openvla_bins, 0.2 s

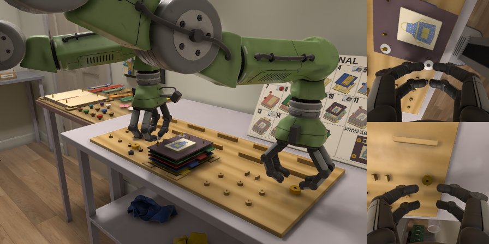R 232 130 645, -4 96 26, 79 19 -58, 32, tips 18 -24 131, 18 24 131, -18 24 130, -18 -23 131. L -84 44 816, 2 94 33, -48 30 -83, 14, tips 18 16 131, 18 -14 130, -18 -10 129, -18 11 129. Base. Camera 1183, -2 -94 -33

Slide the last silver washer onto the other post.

128 128 128 128 128 128 65 128 128 128 128 128 128 128 128 128 128 128 128 129 131 129 128 128 128 0 128 128 128 128 128 128 128 128 128 128 128 128 128 128 128
